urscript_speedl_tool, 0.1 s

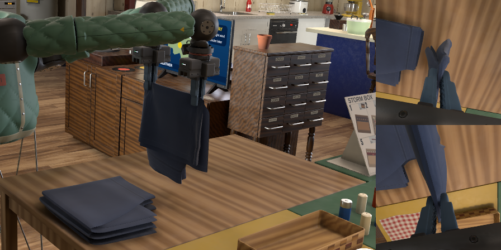R 51 362 1561, 0 100 0, 76 0 65, 8. L -91 361 1725, 0 100 0, 76 0 65, 7. Base. Camera 694, 2 27 96, 100 -7 0

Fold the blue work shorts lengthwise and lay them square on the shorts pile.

speedl(in_tool([-0.008, -0.002, 0.006, 0.00, 0.00, 0.00]), a=5) # right
rq_move(240) # right
speedl(in_tool([-0.008, -0.002, 0.004, 0.00, 0.00, 0.00]), a=5) # left
rq_move(241) # left
set_base([-0.035, -0.139, 0.01])
